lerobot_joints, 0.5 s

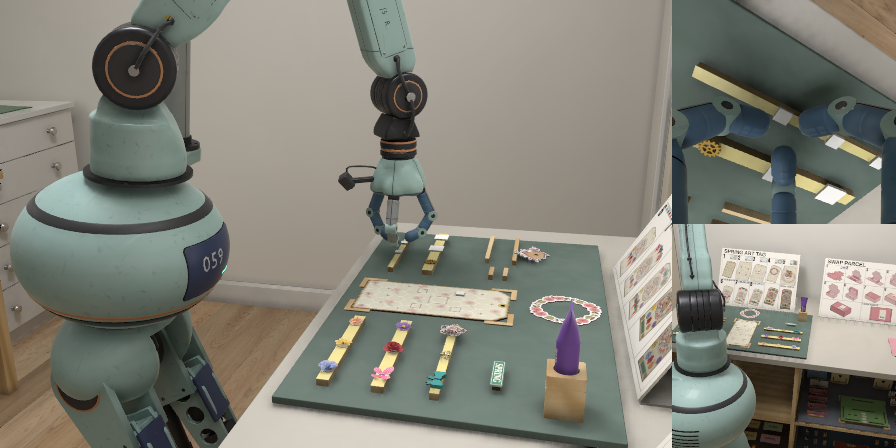R joints -26 35 124 -10 16 -55, 343 180 39, 0 0 -100, -1 100 0, 23, tips 0 -19 133, 17 10 133, -17 10 132. Torso joints 303. Base. Camera 588 -985 446, -28 91 -30, 96 28 -2
{"j1.pos": -26.4, "j2.pos": 35.0, "j3.pos": 124.1, "j4.pos": -10.2, "j5.pos": 15.9, "j6.pos": -54.6, "grip.pos": 16, "thumb_x.pos": 0.0, "thumb_y.pos": -19.3, "thumb_z.pos": 133.0, "index_x.pos": 17.0, "index_y.pos": 9.8, "index_z.pos": 133.0, "middle_x.pos": -16.9, "middle_y.pos": 9.6, "middle_z.pos": 132.3, "t1.pos": 303.4, "forward.pos": 0.0, "left.pos": 0.0, "turn_left.pos": 0.0}

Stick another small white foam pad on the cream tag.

{"j1.pos": -26.2, "j2.pos": 35.7, "j3.pos": 124.0, "j4.pos": -9.0, "j5.pos": 15.0, "j6.pos": -55.7, "grip.pos": 16, "thumb_x.pos": 0.0, "thumb_y.pos": -19.3, "thumb_z.pos": 133.0, "index_x.pos": 16.7, "index_y.pos": 9.4, "index_z.pos": 132.9, "middle_x.pos": -17.0, "middle_y.pos": 9.7, "middle_z.pos": 132.3, "t1.pos": 303.4, "forward.pos": -0.1, "left.pos": 0.2, "turn_left.pos": 0.0}
